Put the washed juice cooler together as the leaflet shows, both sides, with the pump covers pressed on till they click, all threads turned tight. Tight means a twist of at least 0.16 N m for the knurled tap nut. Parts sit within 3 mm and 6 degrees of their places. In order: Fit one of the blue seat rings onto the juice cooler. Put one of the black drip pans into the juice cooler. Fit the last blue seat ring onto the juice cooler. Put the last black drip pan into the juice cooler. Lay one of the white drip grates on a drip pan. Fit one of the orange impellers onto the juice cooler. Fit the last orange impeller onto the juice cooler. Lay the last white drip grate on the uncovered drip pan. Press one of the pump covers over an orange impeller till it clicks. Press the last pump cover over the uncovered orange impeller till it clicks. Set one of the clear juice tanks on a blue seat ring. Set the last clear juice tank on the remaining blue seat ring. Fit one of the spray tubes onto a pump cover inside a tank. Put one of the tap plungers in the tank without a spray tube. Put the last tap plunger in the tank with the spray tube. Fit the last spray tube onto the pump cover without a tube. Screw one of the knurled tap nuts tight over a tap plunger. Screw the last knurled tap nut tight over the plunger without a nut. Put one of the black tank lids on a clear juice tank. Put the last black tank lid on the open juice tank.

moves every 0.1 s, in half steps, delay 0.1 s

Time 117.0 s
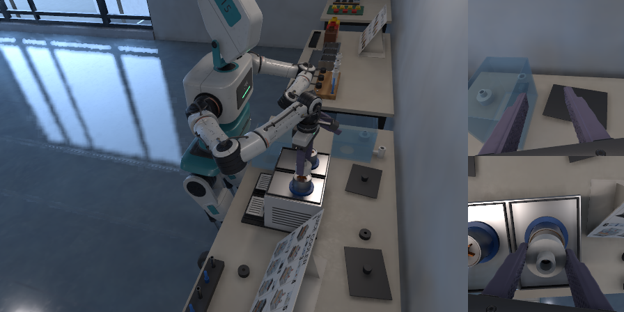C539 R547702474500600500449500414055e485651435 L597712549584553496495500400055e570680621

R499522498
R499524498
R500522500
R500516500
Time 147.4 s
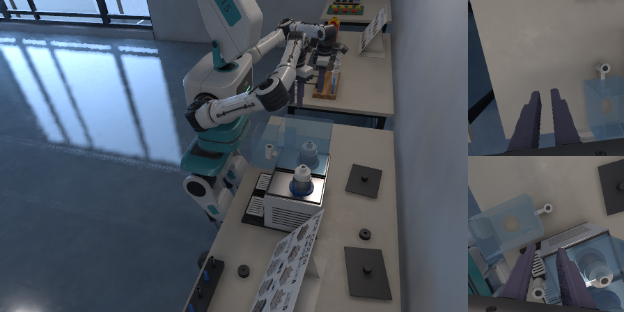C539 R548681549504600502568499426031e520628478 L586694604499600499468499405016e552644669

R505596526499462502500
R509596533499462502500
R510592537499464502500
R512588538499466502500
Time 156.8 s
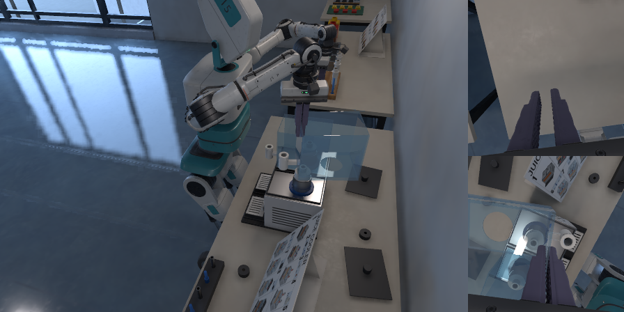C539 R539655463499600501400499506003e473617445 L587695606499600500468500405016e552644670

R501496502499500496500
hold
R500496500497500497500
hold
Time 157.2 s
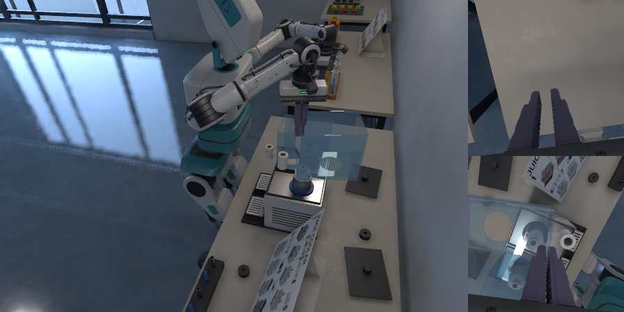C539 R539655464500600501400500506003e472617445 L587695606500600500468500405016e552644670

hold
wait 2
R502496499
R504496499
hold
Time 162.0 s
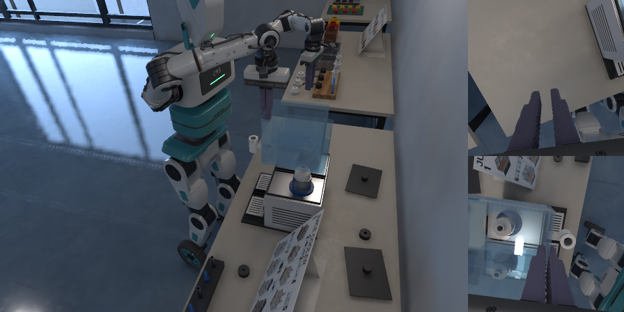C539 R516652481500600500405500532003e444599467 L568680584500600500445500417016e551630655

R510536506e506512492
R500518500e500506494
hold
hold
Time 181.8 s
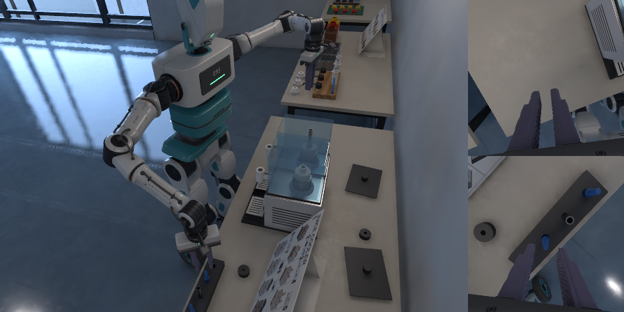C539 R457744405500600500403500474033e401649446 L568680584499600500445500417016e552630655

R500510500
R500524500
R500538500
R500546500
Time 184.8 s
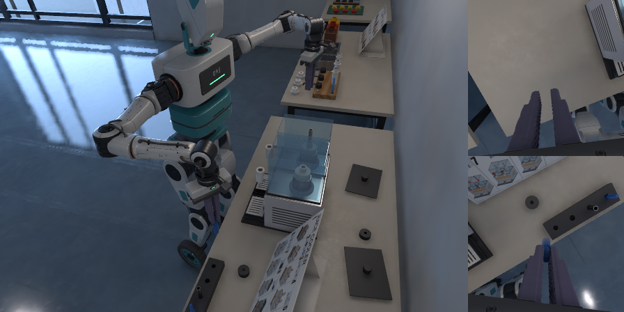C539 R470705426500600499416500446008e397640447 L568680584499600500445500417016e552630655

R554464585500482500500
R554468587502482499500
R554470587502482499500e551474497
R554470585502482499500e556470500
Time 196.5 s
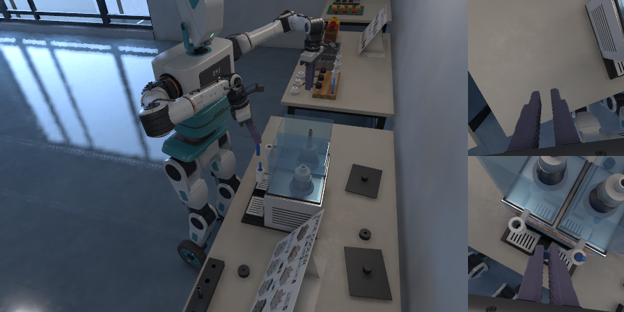C539 R510691508533594502507500400008e435626450 L568680584500600500445500417016e552630655

R558486578501472498500e576484538
R539502554500480500500
R519514526500490500500
R506512507
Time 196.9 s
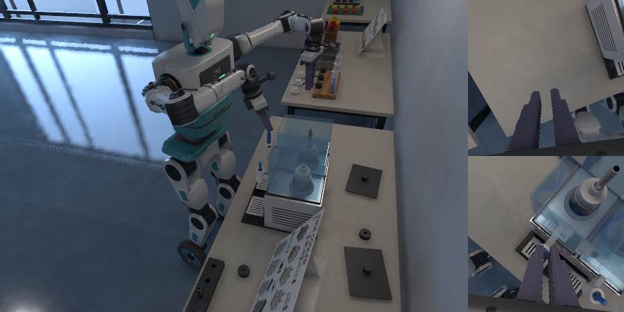C539 R521690522532594508524499403008e452623457 L568680584499600500445500417016e552630655

R502504499
hold
hold
R498508499
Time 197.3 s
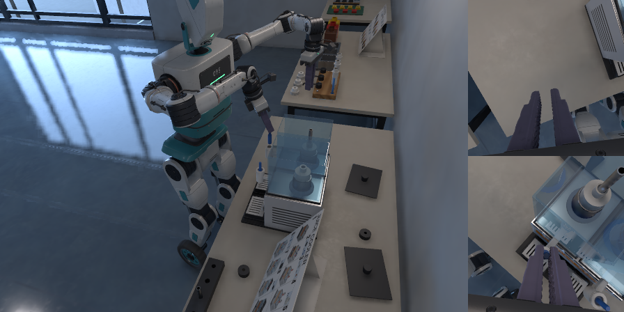C539 R521691523533594508525500403008e453624458 L568680584500600500445500417016e552630655

R497518497499500498500
R497520497
R498520499
R500528500
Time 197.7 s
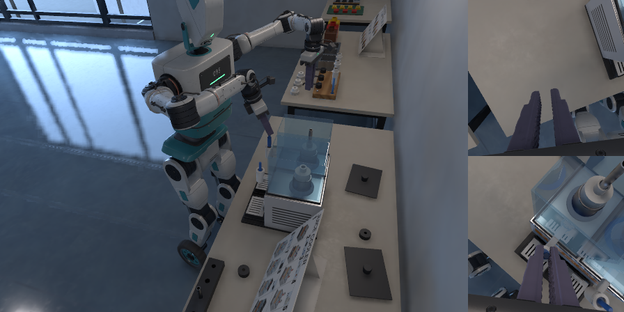C539 R521694522534594508525499403008e453626457 L568680584499600500445500417016e552630655

R500536500
R500542500
R500542500
R500534500
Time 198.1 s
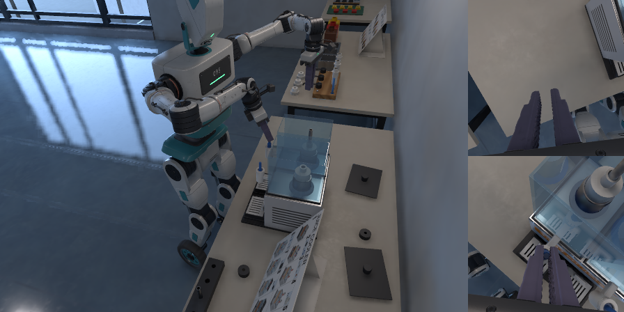C539 R521703522534594508525500403008e454630456 L568680584499600500445500417016e552630655

R500522500
R498510501
hold
R500502500
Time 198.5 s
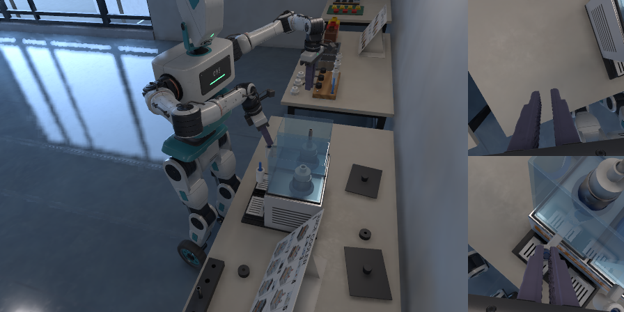C539 R521707522534594508525499403008e455633456 L568680584499600500445500417016e552630655

hold
R502502499500500500514
hold
hold
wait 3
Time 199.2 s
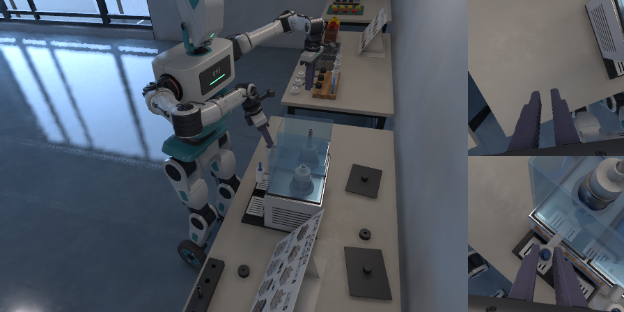C539 R521707522534594508525499403022e455633456 L568680584499600500445500417016e552630655

R500496500
R500480500
R497460497500502500500e490474501
R488446478501508502500e474466495
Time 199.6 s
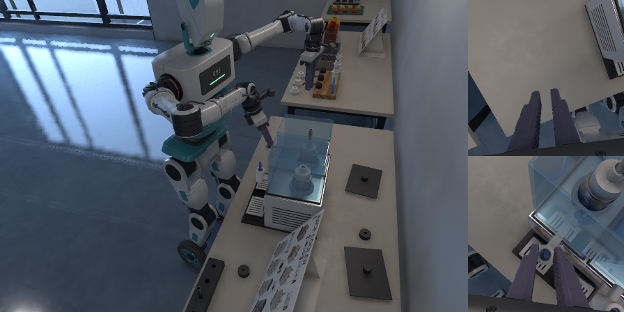C539 R521705522534594508525499403022e454632456 L568680584499600500445500417016e552630655

R480440458500516500516
R467462432500524500500
R456490412500528500500
R452506403500530500500
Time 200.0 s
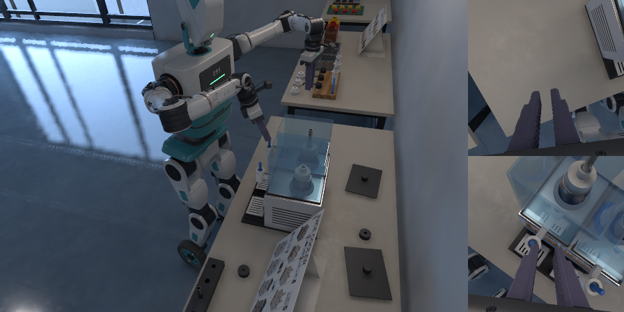C539 R516694513535594504513500401028e444626453 L568680584499600500445499417016e552630655

R452512403500530500500e409514477
R452516403501528502500
R454514405501528502500
R452516403499530502500
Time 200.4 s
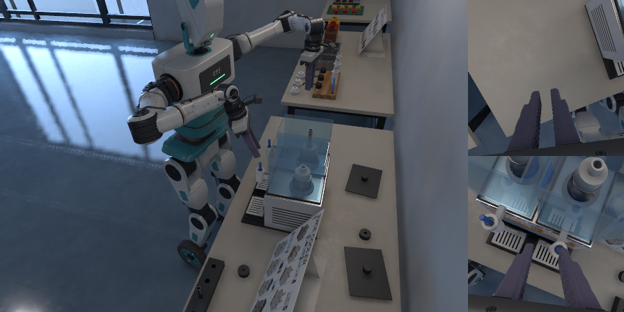C539 R506696491535594497491500400038e423631447 L568680584499600500445499417016e552630655

R452516403498530501500
R452516405498530501500
R452516405498530501500
R452516403499530502500
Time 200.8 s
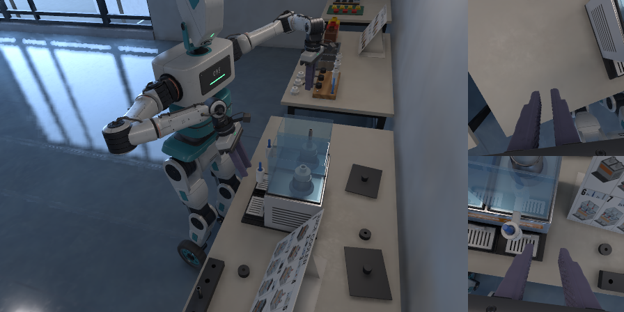C539 R495700470533594489469500405038e404638446 L568680584499600500445499417016e552630655

R450516404501530502500
R452514403500530500500
R452514403498530501500
R450514406498528501500
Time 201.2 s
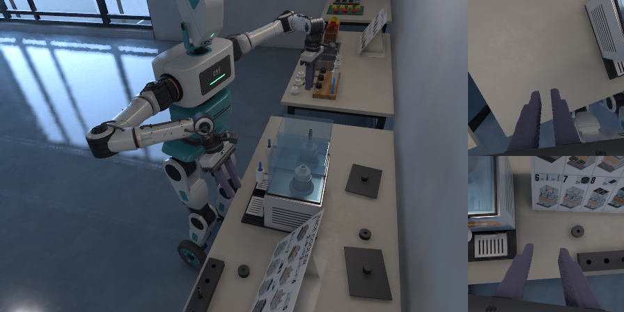C539 R484703448530594483448501415038e390643450 L568680584499600500445499417016e552630655

R450516406498528501500
R452516405498530501500
R452518405500530500500
R453528407500530500500
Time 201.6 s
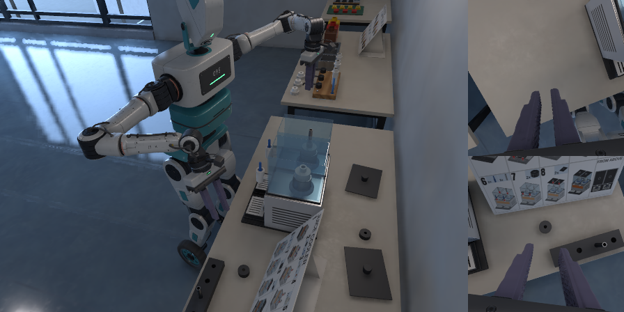C539 R473707427525594476430500429038e382646453 L568680584499600500445499417016e552630655

R454540411498530501500
R456552419498530501500
R460562426498530501500
R464574435498528501500
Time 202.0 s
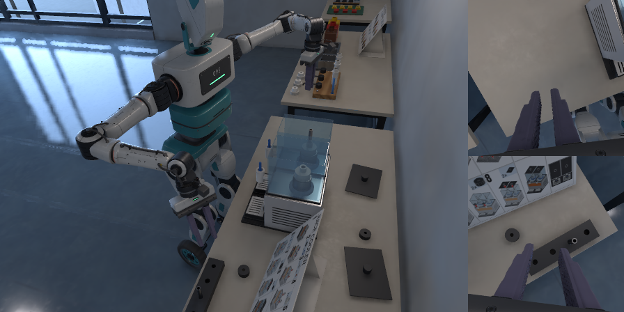C539 R462716408519594472416500446038e380647454 L568680584499600500445500417016e552630655

R470582442498528501500e524498488 Le499500498
R474586449498528501500
R478580456498526499500
R485568475500518500500
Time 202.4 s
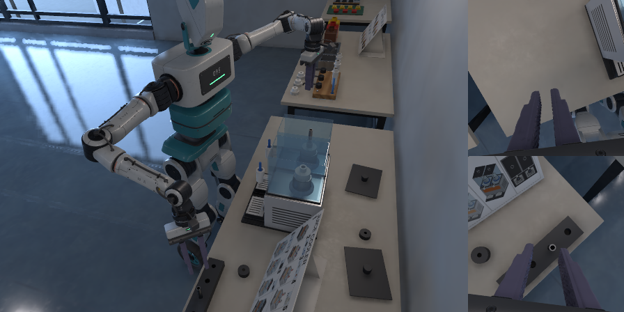C539 R455733394511594468406500466038e385647451 L568680584500600500445500417016e552630655

R495546489500510500500
R499524496
hold
hold
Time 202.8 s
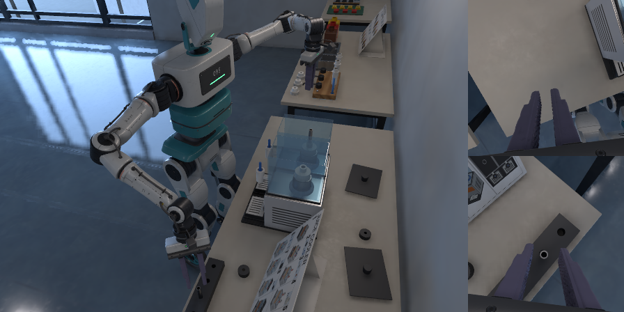C539 R453744390508594467403500475038e390649449 L568680584499600500445500417016e552630655

hold
R502512501
R502526501
R502542501
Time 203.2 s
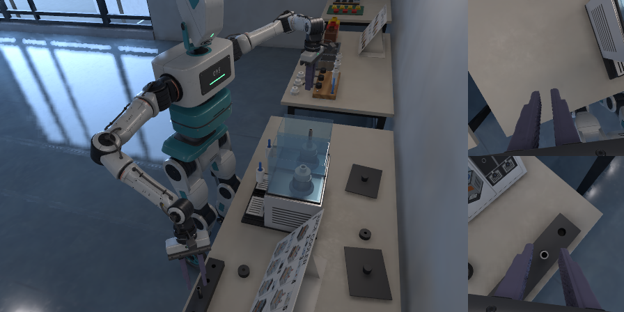C539 R453746390508594467403500475038e390649449 L568680584499600500445500417016e552630655

R502550501
R500542500
R500530500
R500516500
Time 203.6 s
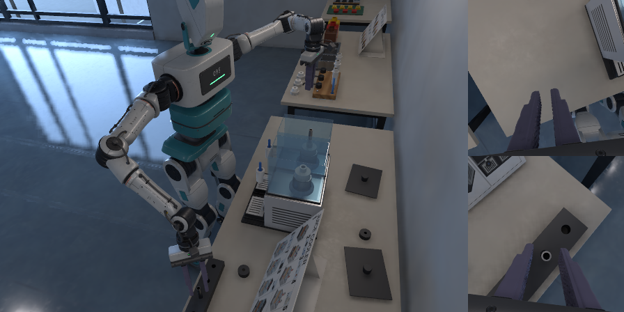C539 R453755390508594467403499475038e395651448 L568680584499600500445500417016e552630655

hold
hold
R500498500499500498462
hold
hold
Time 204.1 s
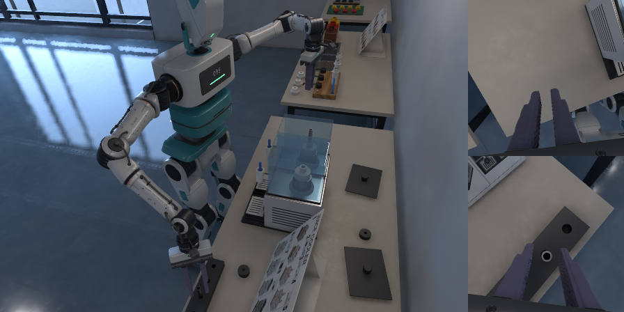C539 R453757390509594467403500475038e395652448 L568680584499600500445500417016e552630655

hold
hold
hold
hold
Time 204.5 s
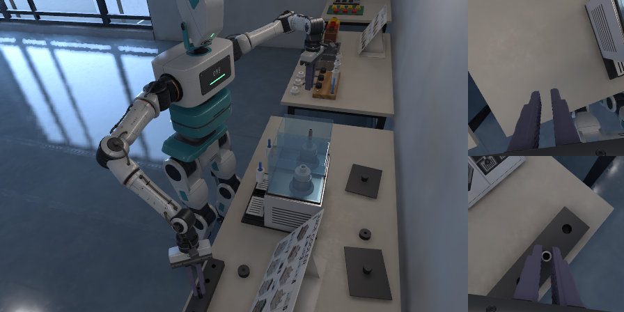C539 R453756390509594467403500475013e395652448 L568680584499600500445500417016e552630655

hold
R500480500
R502456501
R508432508
R514412515
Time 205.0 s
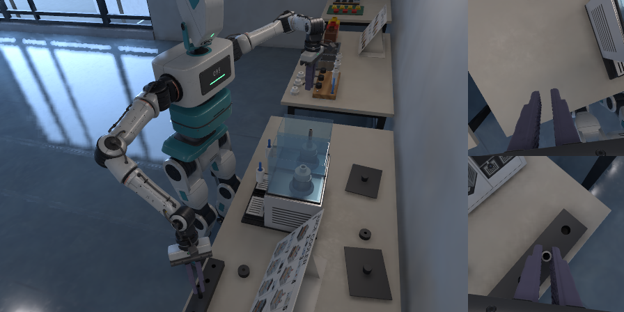C539 R453752390509594467403500475013e393650448 L568680584499600500445500417016e552630655

R520400522
R524398527502500501500
R527400530
R527402532
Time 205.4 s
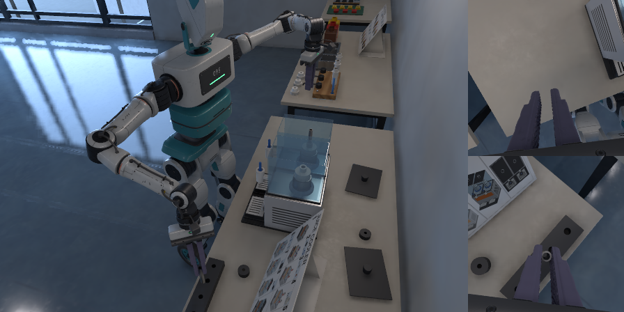C539 R458731395509594467403500475013e387647450 L568680584499600500445500417016e552630655

R526404536e502482501
R528406542502500499500e506480500
R529406546e512480497
R530408550502500501500
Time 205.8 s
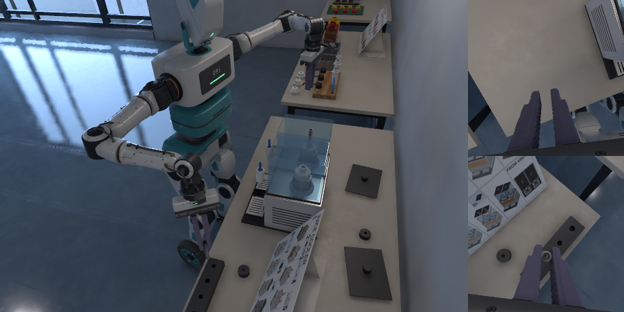C539 R463709403509594467403501475013e387644451 L568680584499600500445500417016e552630655

R531412554
R532414558502498501500
R539418560502494499500
R547424562502488499500
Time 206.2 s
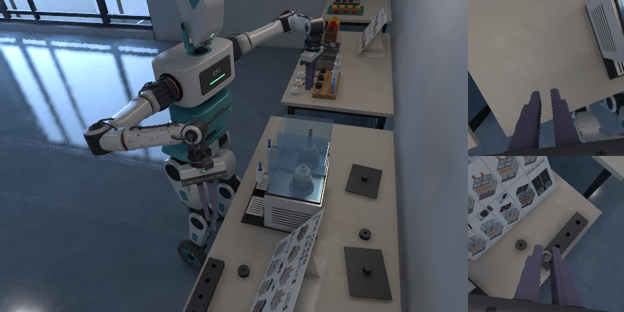C539 R470689415509594468403501474013e391639449 L568680584499600500445500417016e552630655

R556432562500482500500e546460494
R564442564500478500500
R573452565500478500500
R581460563502476499500
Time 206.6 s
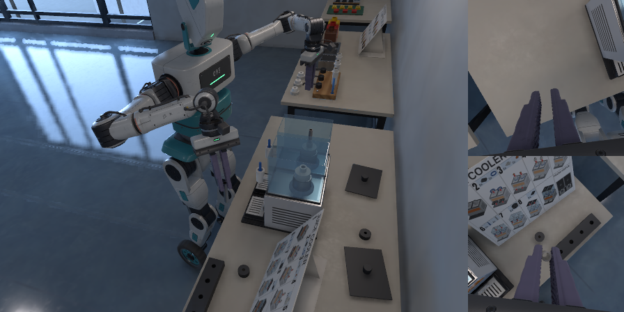C539 R482673429513594470407501462013e401631448 L568680584500600500445500417016e552631655

R587468562501476498500
R587474562499476498500e572464508
R587476562499476498500e574462513
R589474561499476498500
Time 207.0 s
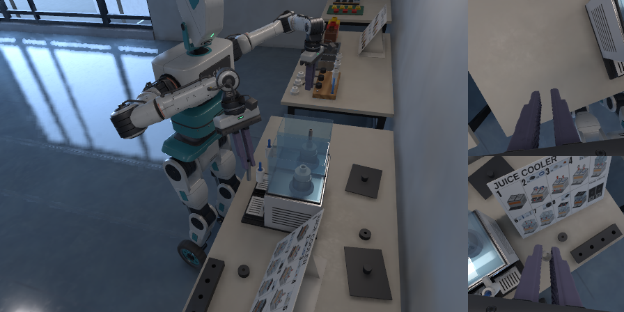C539 R501666443518595473416501446013e417623448 L568680584500600500445500417016e552630655

R589476561499476498500
R589480561498478499500
R589488561498478499500
R589500561499476498500e572488530
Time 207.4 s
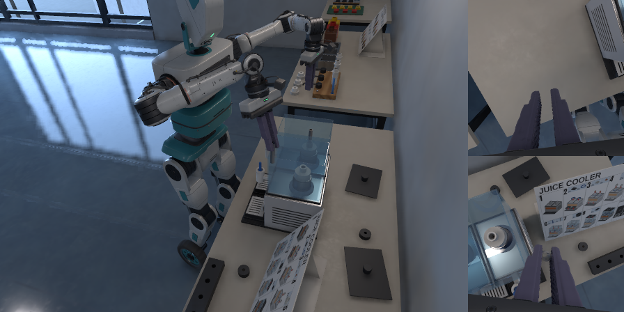C539 R520661457523594476427500432013e435617453 L568680584500600500445500417016e552630655

R588522557499476496500
R580546551499478496500
R569568540499478498500
R553576529499478498500
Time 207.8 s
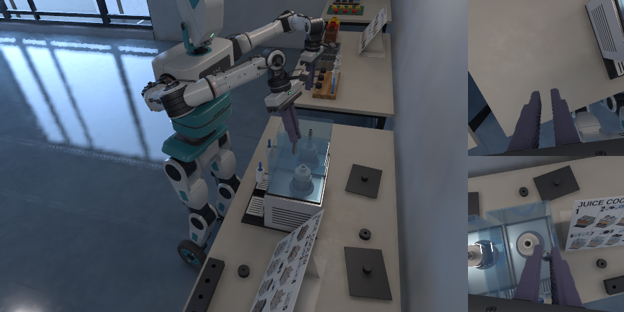C539 R539665470527594480440500420013e451618459 L568680584500600500445500417016e552630655

R531568517499484498500
R512550507e505518497
R502526501
hold
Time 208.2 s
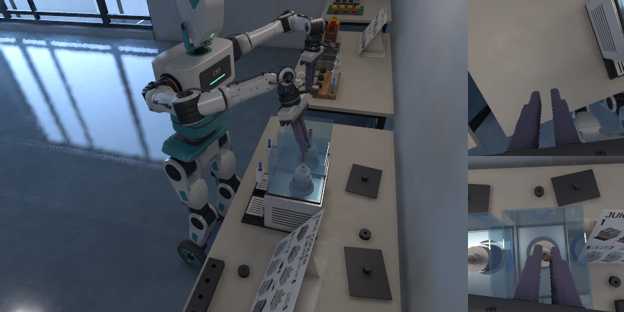C539 R547680474530594482449500414013e457624460 L568680584500600500445500417016e552630655

hold
R499500498
hold
R499506498
R498514499
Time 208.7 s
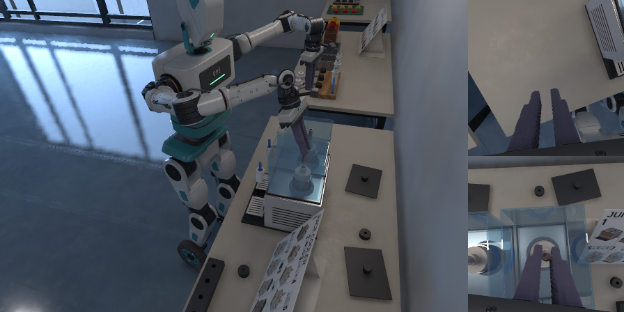C539 R548681474530594483449501414013e457624460 L568680584499600500445500417016e552630655

R498518499
R500518500
R500520500
R500522500500498500500
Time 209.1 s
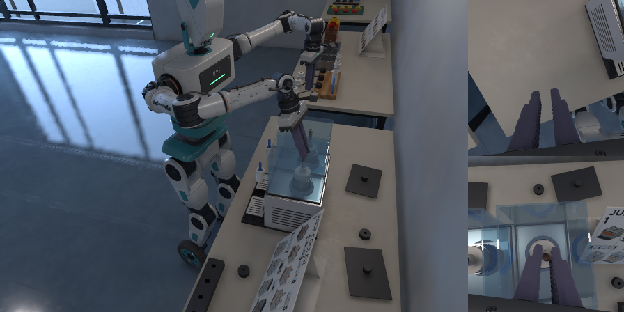C539 R547685474530594483449500414013e457626459 L568680584499600500445500417016e552630655

R500522500
R500518500
hold
hold
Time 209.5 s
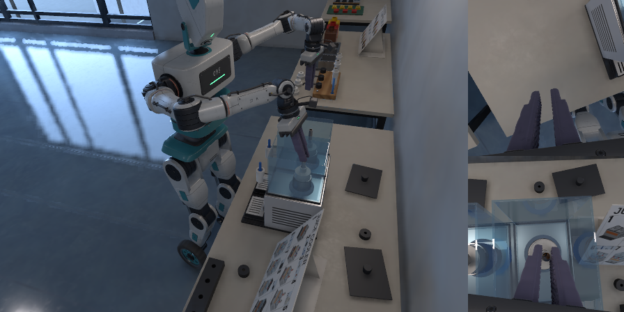C539 R547689474530594483450500414013e457628458 L568680584499600500445500417016e552630655

R500502500500500500513
hold
hold
hold
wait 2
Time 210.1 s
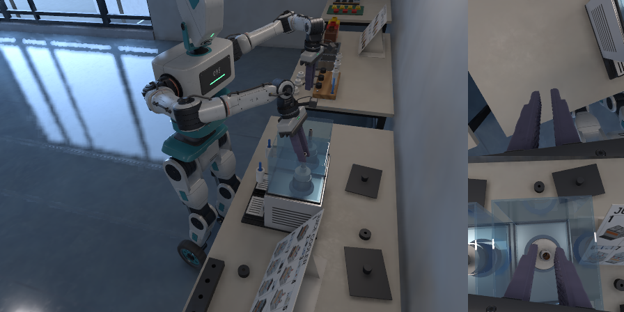C539 R547689474530594483450500414026e457629458 L568680584499600500445500417016e552630655

R500496500
R500480500
R499460498
R495442481
R487434458e479470497
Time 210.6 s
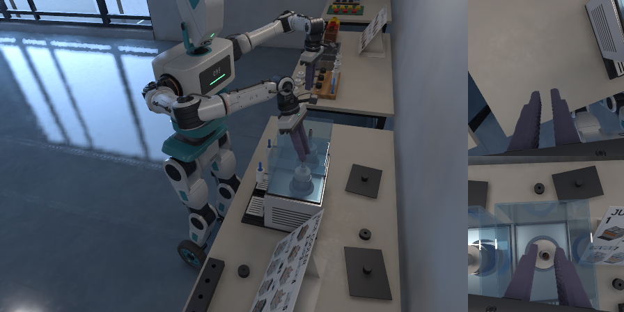C539 R547685473530594483450500414026e456627459 L568680584499600500445500417016e552630655

R476436434501504502500
R464450420503506503540
R453476417503508505540
R444502415504512507540
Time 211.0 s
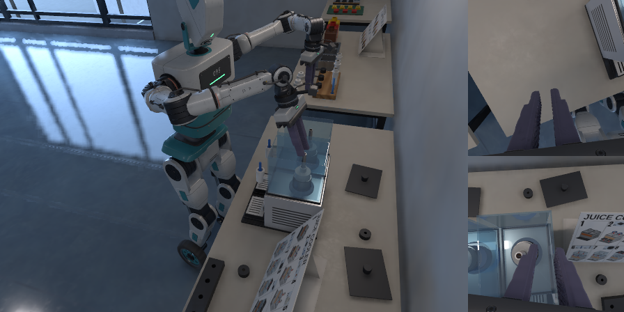C539 R542671460529594483448501415026e450622457 L568680584499600500445499417016e552630655

R441530425504514507540e456514476
R440554437504514507540e452520475
R441568448504512507521
R442576451504512507500
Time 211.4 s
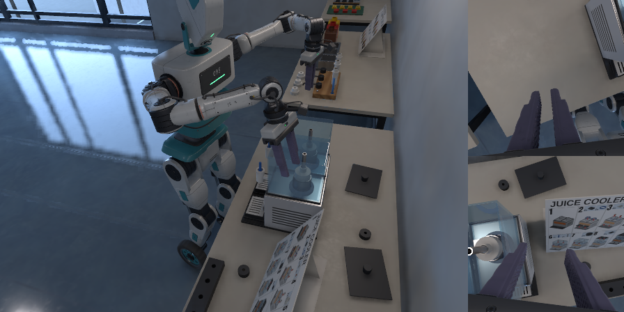C539 R529677444523596484440501420066e440626451 L568680584499600500445499417016e552630655

R442578453506514507500
R441578456506514507500
R441578456506512507500
R443578455506512507500e466528490
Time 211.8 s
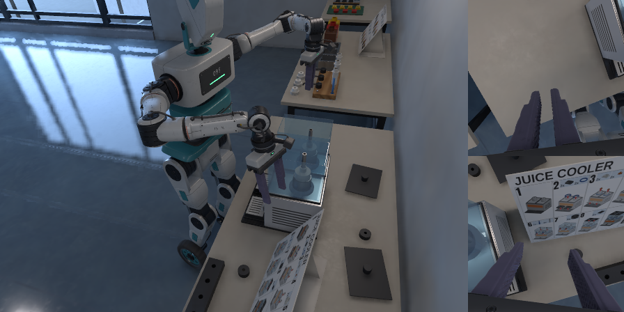C539 R516694433516598486432501427068e430634447 L568680584499600500445499417016e552630655

R445578457506512507500e473526493
R449580458506512507500e480524495
R456586460506514507500
R466592466506514507500
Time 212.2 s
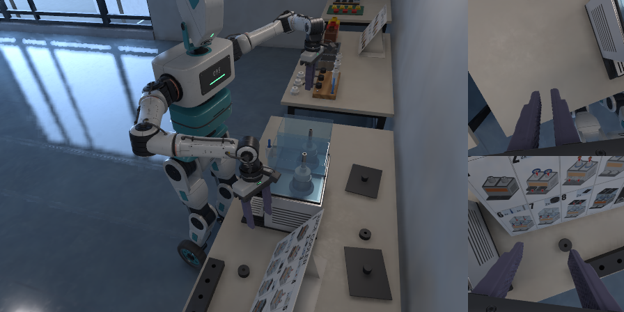C539 R504712424510599490426501433068e424640445 L568680584499600500445500417016e552631655

R471596475505512505500
R473598484505512505500
R471600491505514505500
R472600495507512504500
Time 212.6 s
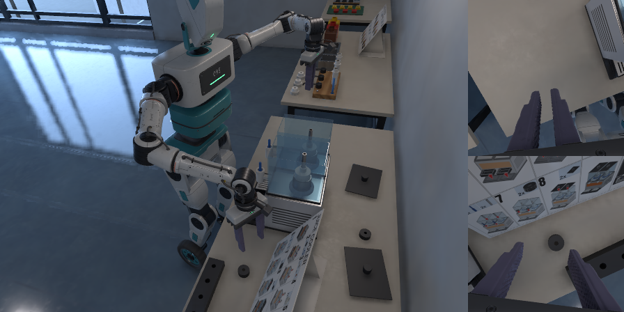C539 R497733418504600494419500441068e425649445 L568680584500600500445500417016e552631655

R472598495507512504500e516536504
R472590497505512503500e514532507 Le498494501
R481570499502508501500
R489548499
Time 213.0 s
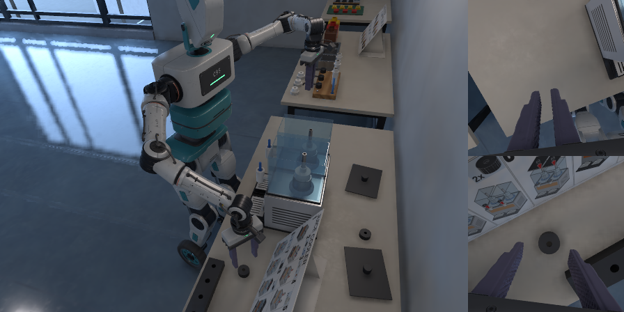C539 R490755417501600500414500449068e428657446 L568680584499600500445500417016e552630655

R498524501500500500500
hold
R500500500
hold
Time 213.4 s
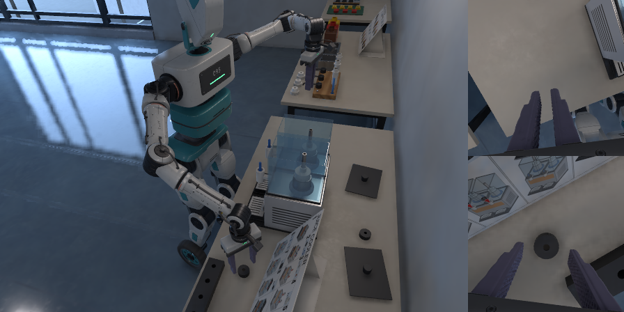C539 R489762417500600500413500450068e429661447 L568680584499600500445500417016e552630655

hold
hold
R502514499
R502530499
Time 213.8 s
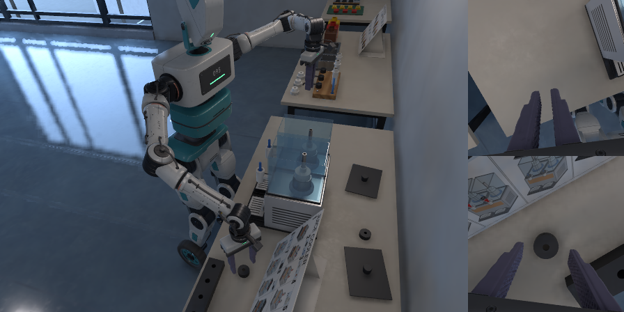C539 R489762417500600500413500450068e429661447 L568680584499600500445500417016e552630655

R500536500
R500532500
R500518500
hold
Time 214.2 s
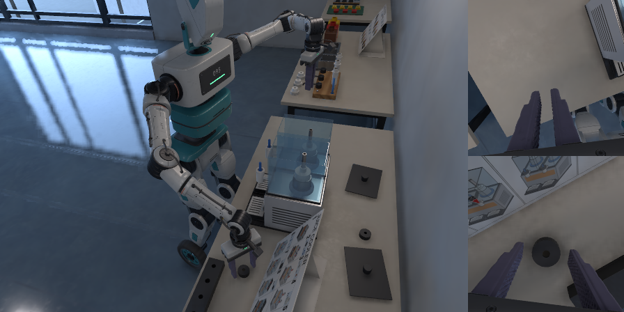C539 R489769417500600500413500450068e431665448 L568680584499600500445500417016e552630655

R500500500
R500500500500500500460
R500500500500500500460
R500500500500500500460
hold
R500500500501500502460
